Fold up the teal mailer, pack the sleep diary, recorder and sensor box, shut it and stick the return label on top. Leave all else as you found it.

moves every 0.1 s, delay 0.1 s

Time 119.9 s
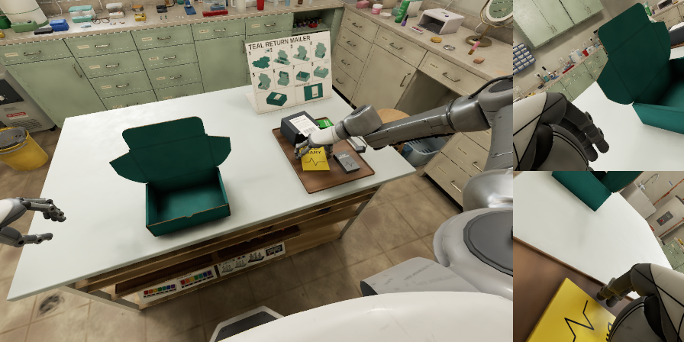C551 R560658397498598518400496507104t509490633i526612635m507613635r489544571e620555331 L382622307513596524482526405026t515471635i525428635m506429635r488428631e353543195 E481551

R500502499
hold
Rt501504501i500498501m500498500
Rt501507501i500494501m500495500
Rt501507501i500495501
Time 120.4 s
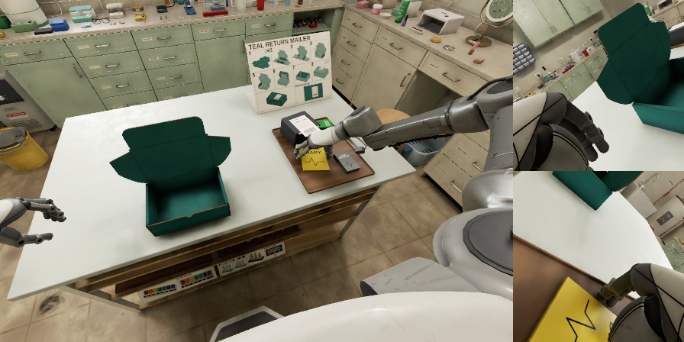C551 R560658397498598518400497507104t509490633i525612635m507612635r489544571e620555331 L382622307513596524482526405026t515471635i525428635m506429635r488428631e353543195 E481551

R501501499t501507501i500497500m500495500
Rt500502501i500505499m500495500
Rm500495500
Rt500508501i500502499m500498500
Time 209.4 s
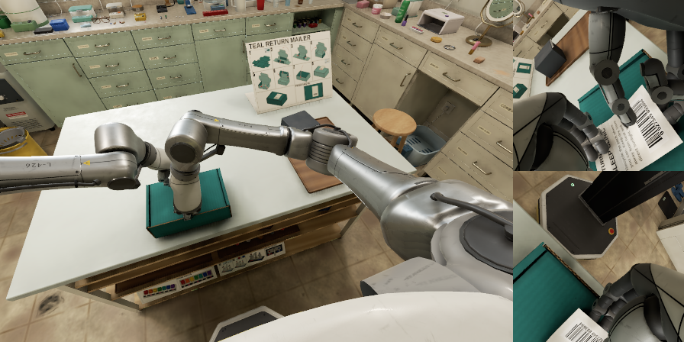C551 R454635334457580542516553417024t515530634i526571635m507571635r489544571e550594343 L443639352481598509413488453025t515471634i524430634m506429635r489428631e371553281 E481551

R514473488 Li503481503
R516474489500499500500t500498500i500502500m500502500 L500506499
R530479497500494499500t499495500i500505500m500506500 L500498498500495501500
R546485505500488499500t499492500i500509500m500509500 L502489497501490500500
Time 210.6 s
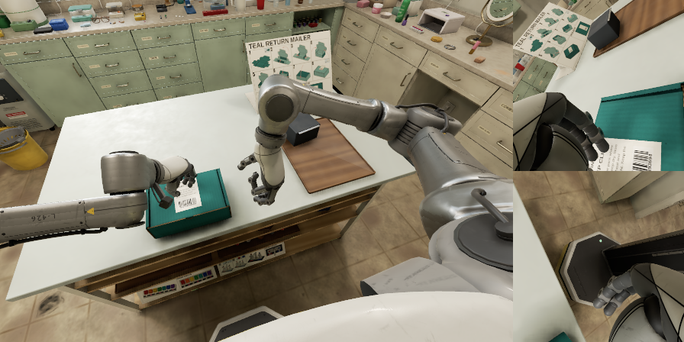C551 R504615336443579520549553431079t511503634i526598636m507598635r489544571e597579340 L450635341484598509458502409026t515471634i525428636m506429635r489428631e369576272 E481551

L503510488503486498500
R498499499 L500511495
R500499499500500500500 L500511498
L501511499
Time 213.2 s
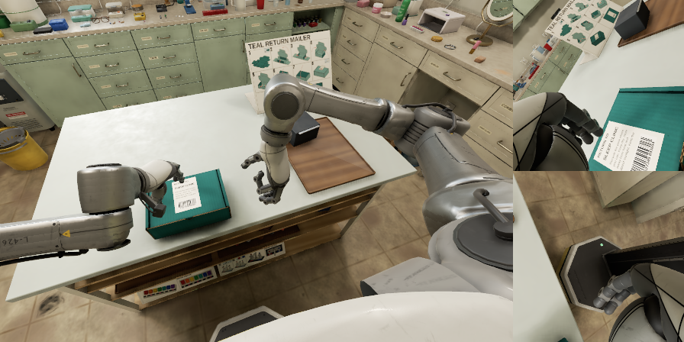C551 R504616336443580520550553431080t511503634i526599636m507599635r489544571e598579340 L439625331485598511470506405096t509506634i525392636m506394636r489394633e360570259 E481551

L449484471e472464442
L460487477m500496499e481469452
L468489482e488461465
L469490483e492437473
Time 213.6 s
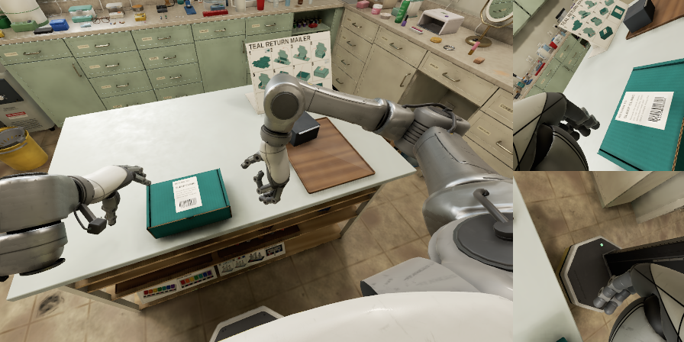C551 R504615336443580520550553431080t511503634i526599636m507599635r489544571e598579340 L421619322485598510470505405103t509511633i525387635m506387635r489386631e352555238 E481551

L461487478e497423466
L453485472e501437451
L466489478e502466461
L486495490
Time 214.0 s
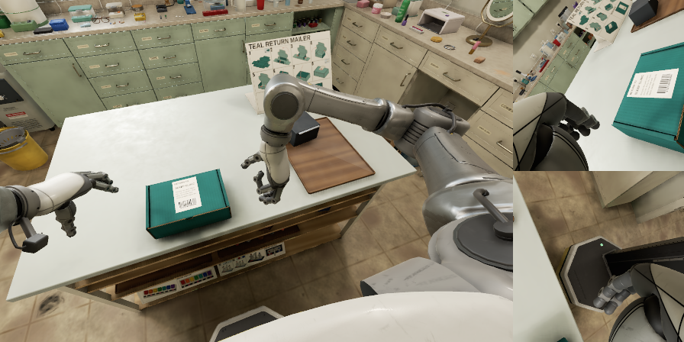C551 R504616336443580520550553431080t511503634i526599636m507599635r489544571e598579340 L405614313485598511470506405103t509511633i525387635m506387635r489386631e351531222 E481551

hold
L501500502
hold
hold
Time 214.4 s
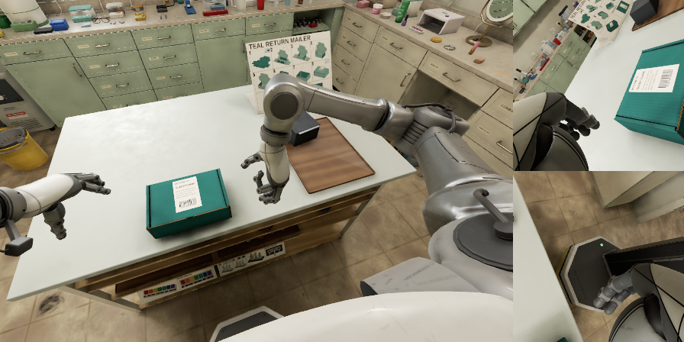C551 R504616336443580520550553431080t511503634i526599636m507599635r489544571e598579340 L404614312485598510470505405103t509511633i525387635m506387635r489386631e351530221 E481551

hold
hold
hold
hold
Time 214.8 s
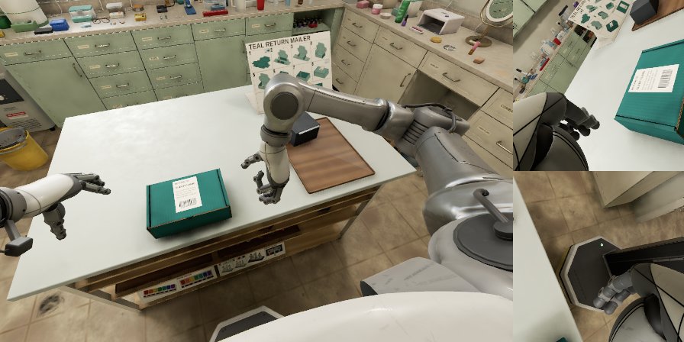C551 R504616336443580520550553431080t511503634i526599636m507599635r489544571e598579340 L404614313485598510470505405103t509511633i525387635m506387635r489386631e351530221 E481551

hold
hold
hold
hold
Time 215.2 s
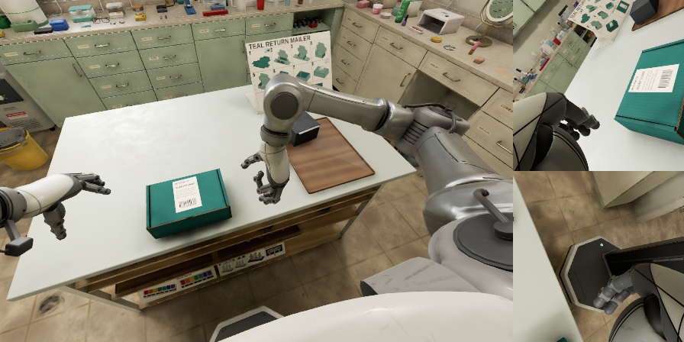C551 R504616336443580520550553431080t511503634i526599636m507599635r489544571e598579340 L404614312485598510470505405103t509511633i525387635m506387635r489386631e351530221 E481551

hold
hold
hold
hold
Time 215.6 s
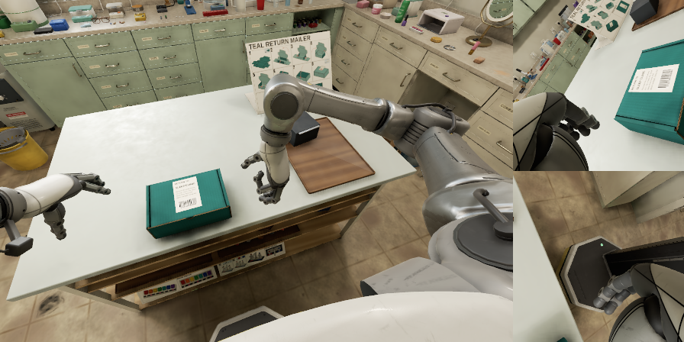C551 R504616336443580520550553431080t511503634i526599636m507599635r489544571e598579340 L404614312485598510470505405103t509511633i525387635m506387635r489386631e351530221 E481551

done
